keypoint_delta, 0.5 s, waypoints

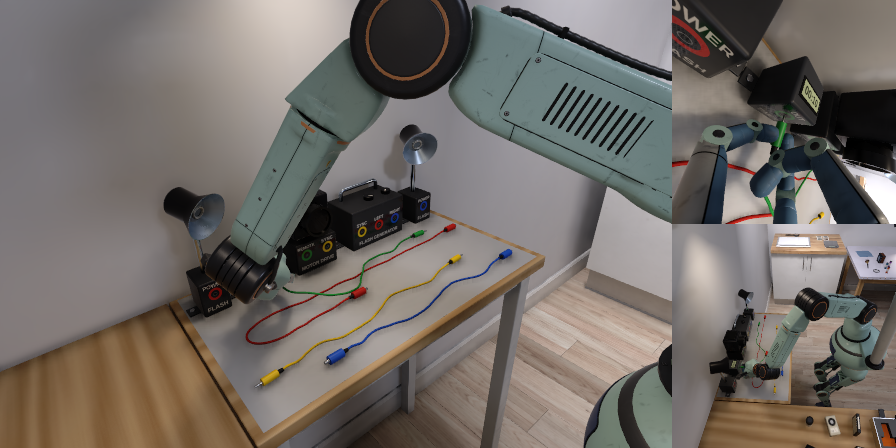R -153 442 660, -4 59 80, 71 -55 44, 13, tips 0 -15 136, -18 -10 95, -5 6 146. Base. Camera 494, -3 46 89, 100 6 0

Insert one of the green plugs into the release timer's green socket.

R497501504496502498503497502t500493502i500500500m490505499
